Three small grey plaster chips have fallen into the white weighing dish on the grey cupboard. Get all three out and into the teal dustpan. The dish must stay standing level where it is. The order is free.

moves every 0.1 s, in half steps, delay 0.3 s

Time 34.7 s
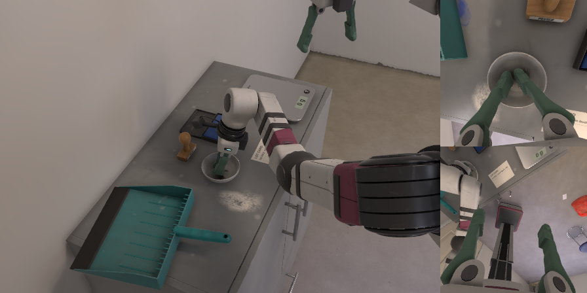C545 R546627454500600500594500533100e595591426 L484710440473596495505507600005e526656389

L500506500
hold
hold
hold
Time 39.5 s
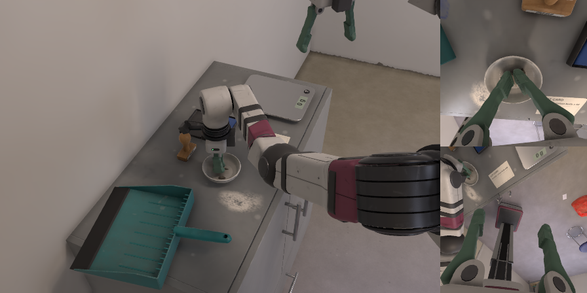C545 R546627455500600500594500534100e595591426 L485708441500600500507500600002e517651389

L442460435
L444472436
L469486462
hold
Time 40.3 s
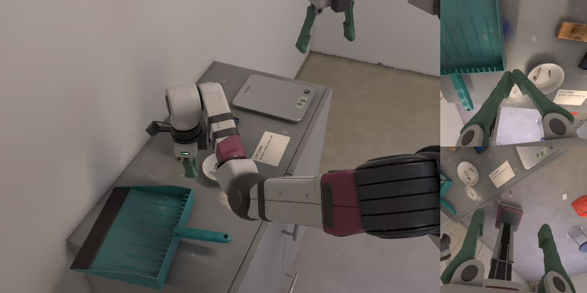C545 R546627454500600500594500534100e595591426 L469694424500600500507500600000e502654374

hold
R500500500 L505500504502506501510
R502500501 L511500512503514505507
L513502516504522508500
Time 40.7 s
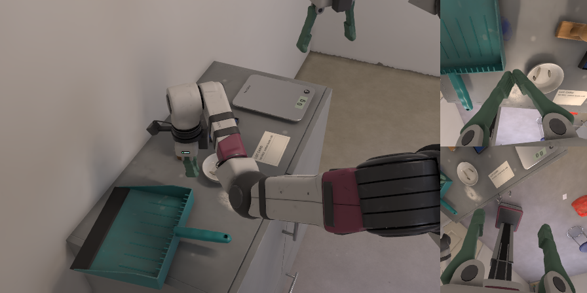C545 R546627455500600500594500533100e595591426 L470694424500600500507500600000e502654374

L513502516504526508500
L513502516506528508500
L513504519508530509500
L513504519508532509500
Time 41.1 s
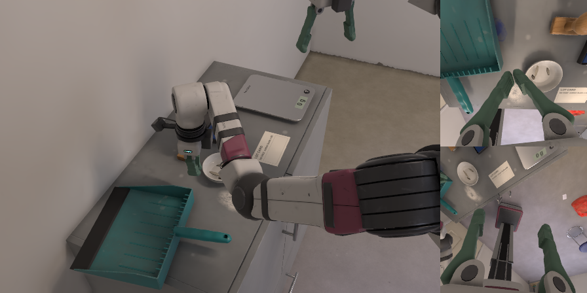C545 R546627455500600500594500534100e595591426 L471694426497600502516499599004e505656375

L515504517509532508500
L515506517509530508500
L513508519509530508500
L515512520511532506500
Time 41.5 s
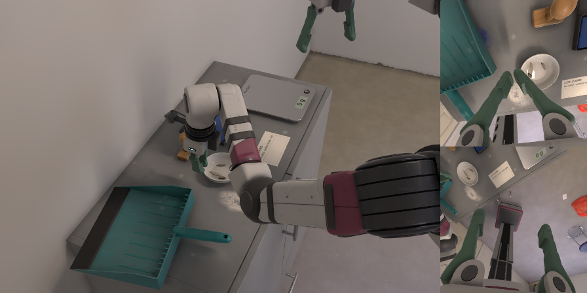C545 R546627455500600500594500534100e595591426 L474695430491599509538495592004e508659374

L516514518509530505500
L515516517509528505500
L515520517507524504500
L513528516506518502500
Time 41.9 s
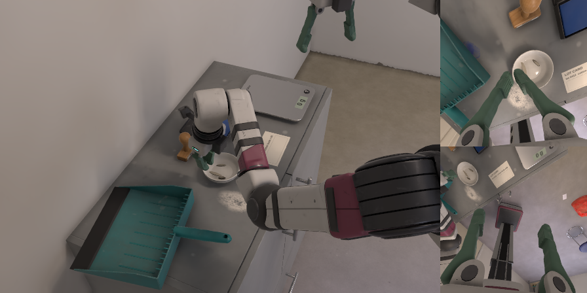C545 R546627455500600500594500534100e595591426 L477697434490598518560491580004e511662373

L513534513506512502500
L508534509504506501500
L503530503
L502516501
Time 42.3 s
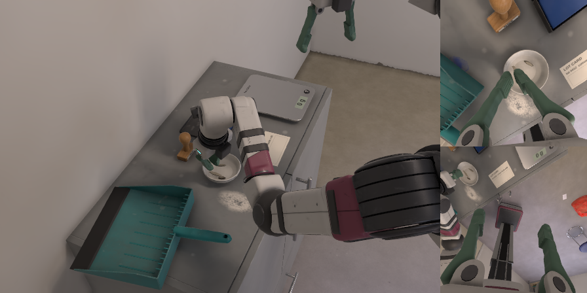C545 R546627455500600500594500534100e595591426 L480701438491596525573489567004e514664372

hold
L500500500
L501500498
hold
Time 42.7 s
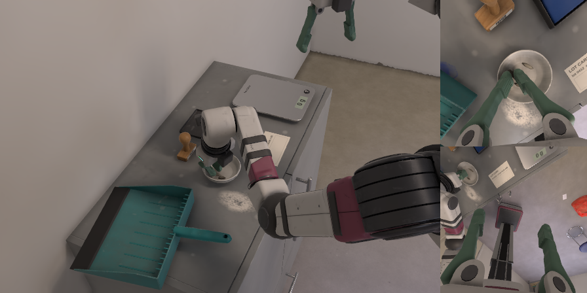C545 R546627455500600500594500534100e595591426 L482708439491596527575488565004e516666371

L500504500
L502510501
L502512501
L502508501
L500504503
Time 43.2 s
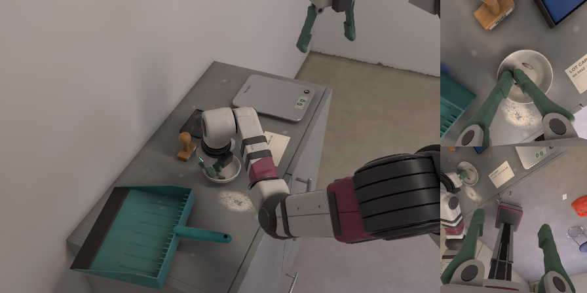C545 R546627455500600500594500534100e595591426 L482708439491596527575488565004e516666371

L503502505
L505500507
L506502508
L506502508
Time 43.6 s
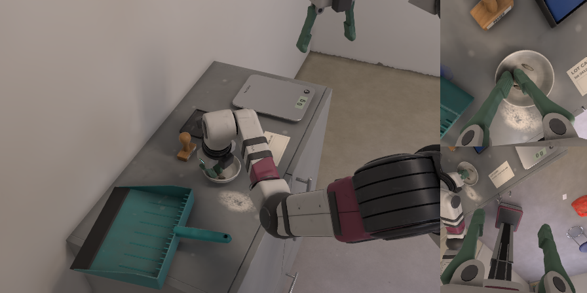C545 R546627455500600500594500534100e595591426 L482710439491596527575488565004e517666371

L506500508
L503494505499496502500
L500492500497492503500
L496492499496486505500
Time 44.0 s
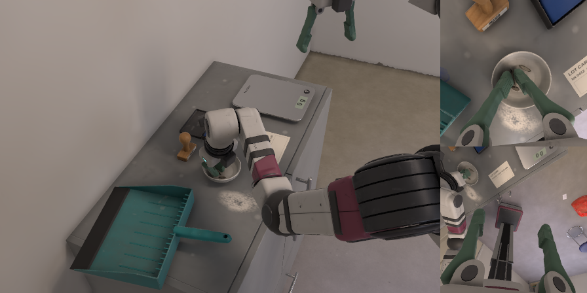C545 R546627455500600500594500534100e595591426 L483710441491596527575488565004e518666373

L493496496495484503500
L491498495495482503500
L490498497496484505500
L496498499497490503500
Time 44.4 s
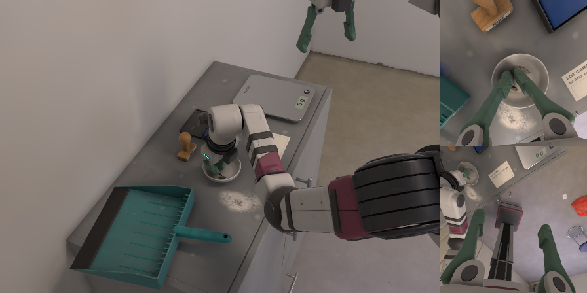C545 R546627455500600500594500534100e595591426 L483709441487596524570491571004e519665374

hold
hold
hold
L504500498493506496505
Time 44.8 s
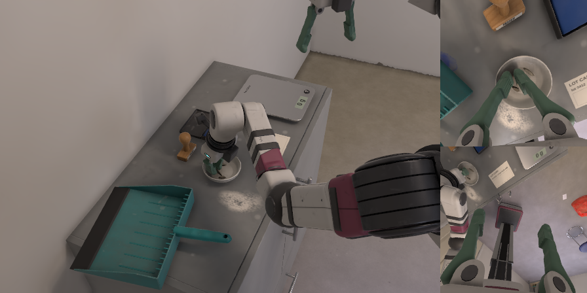C545 R546627455500600500594500534100e595591426 L482708441483596520563495577004e520664376

L510498498485512493500
L511498499482512493500
L511500499482512493500
L508502499481508485500
L504504498481504476500
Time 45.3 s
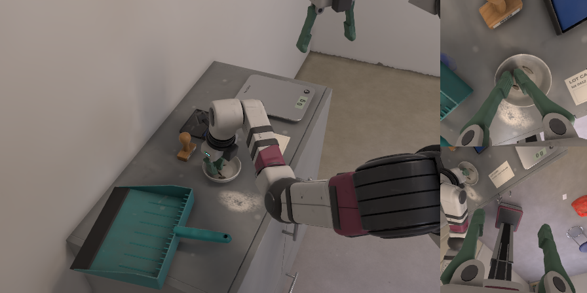C545 R546627455500600500594500534100e595591426 L483708440486598516566497575004e519663379

L501506498488500483500
L500506500
L500506500500500500500
L500504500
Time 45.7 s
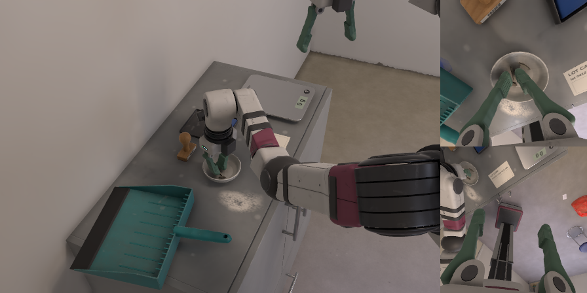C545 R546627455500600500594500534100e595591426 L484709440498600502571500571008e517654386

L501506498499500502500
hold
L500502500
hold
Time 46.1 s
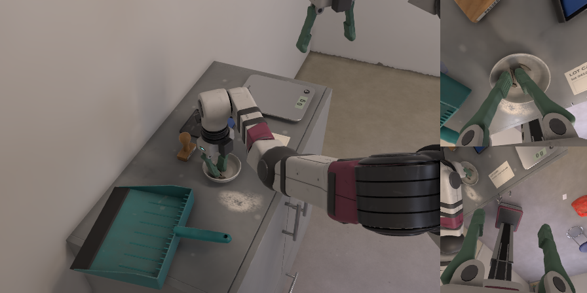C545 R546627455500600500594500534100e595591426 L484710440500600500571500571008e517652388

L500500500500500500492
hold
hold
hold
hold
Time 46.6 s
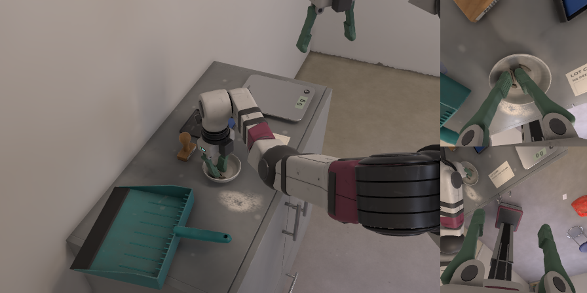C545 R546627455500600500594500534100e595591426 L484711440500600500571500571008e517652388

hold
hold
hold
hold
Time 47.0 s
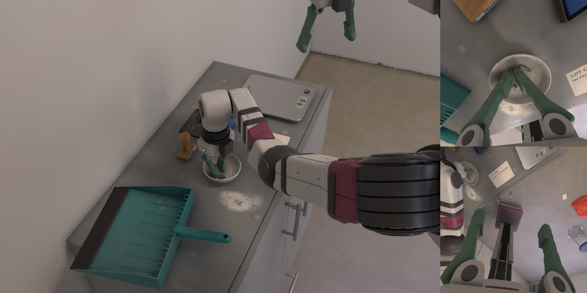C545 R546627455500600500594500534100e595591426 L484711440500600500571500571002e517652388

hold
hold
hold
L500496500
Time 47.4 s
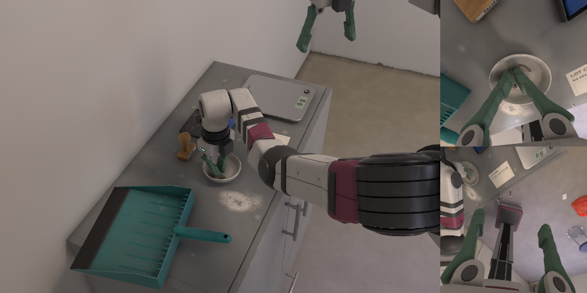C545 R546627455500600500594500534100e595591426 L484711440500600500571500571002e517652388

L500492500
L500486500
L501484498
L501490498
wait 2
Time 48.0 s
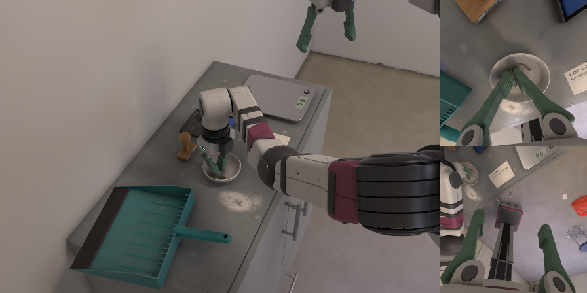C545 R546627455500600500594500534100e595591426 L484709440500600500571500571002e517652388

L495480496
L489462488500498500500
L474452471500492500500
L463450454500486500500
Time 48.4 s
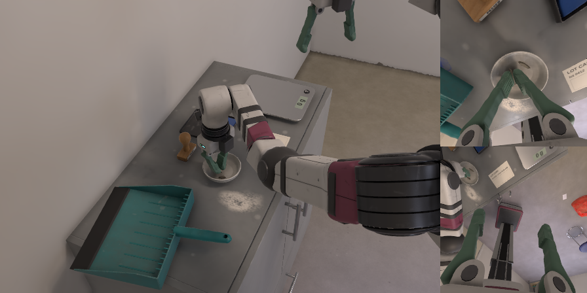C545 R546627455500600500594500534100e595591426 L484708440500600500571500571002e517652388

L448456440498480499500
L439466429498474499500
L434476426501472498500
L433486424501472498500
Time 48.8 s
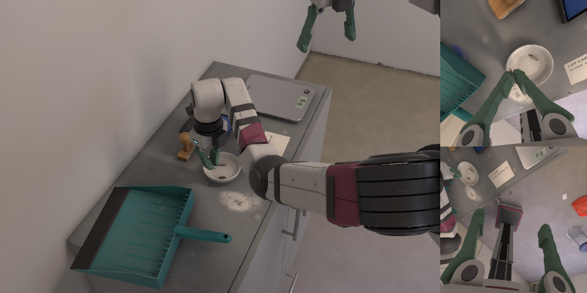C545 R546627455500600500594500534100e595591426 L479698434499600500566501575002e511654382

L434496423498472499500
L435506424500472500500
L436518427500474500500
L439530432500476500500
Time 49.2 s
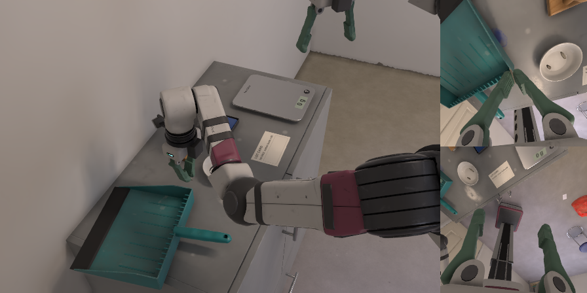C545 R546627455500600500594500534100e595591426 L465693419500600500550500587002e498654369

L449542443500482500500
L461548456500490503500
L474550471500494503500
L484548482
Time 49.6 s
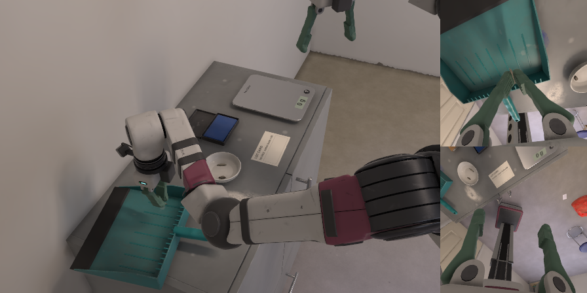C545 R546627455500600500594500534100e595591426 L450697403501600500532500595002e490651357

L492540491
L497530497
L500518500
hold
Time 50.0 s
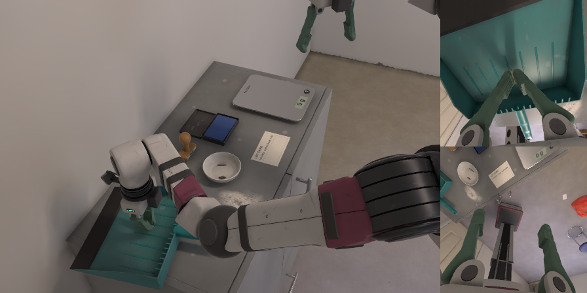C545 R546627455500600500594500533100e595591426 L444708396500600500526500597002e490652354

hold
hold
L500498500500500500510
L500498500500500500508
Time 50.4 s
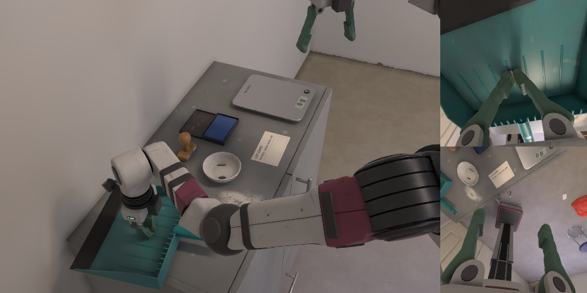C545 R546627455500600500594500533100e595591426 L443712395500600500526500596002e491653356

hold
hold
hold
hold
hold
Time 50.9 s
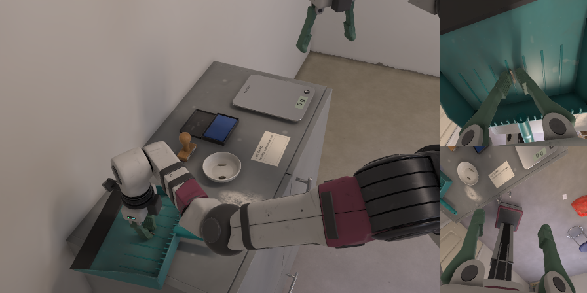C545 R546627455500600500594500534100e595591426 L443712395500600500526500596014e491653355

hold
L503480503
L508458506
L517444517
L530440532500496500493
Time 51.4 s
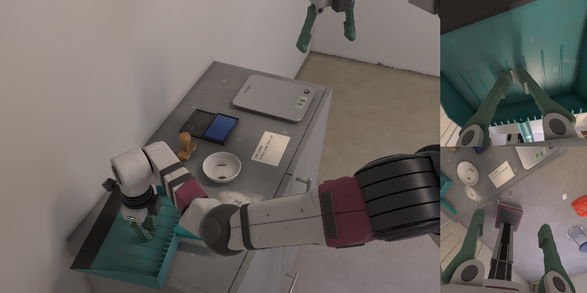C545 R546627455500600500594500534100e595591426 L443712395500600500526500596014e491653355

L542444550500494500500
L552456563500492497500
L557470570500490497500
L560480572498488499500
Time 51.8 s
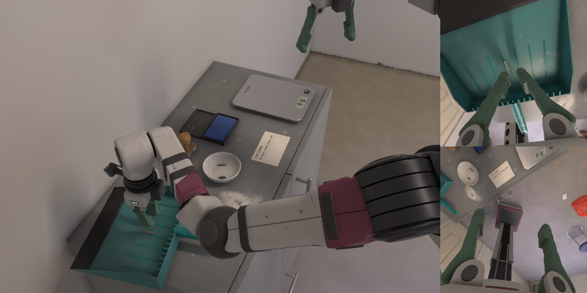C545 R546627455500600500594500534100e595591426 L447701399499600500525500597014e490652354

L561490573500490500500
L561498573500490500500
L561506573500490500500
L560512572500490500500
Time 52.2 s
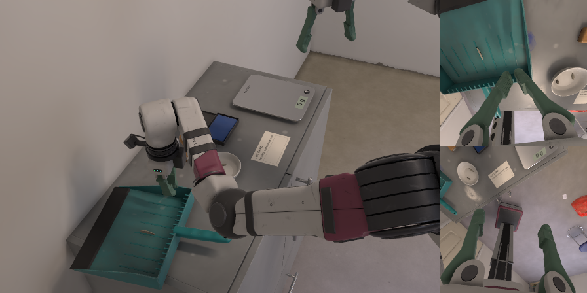C545 R546627455500600500594500533100e595591426 L459693413500600500518500598004e495653365

L557518570500490500500
L555524565502492501500
L547530556503494500500
L539534547501494498500
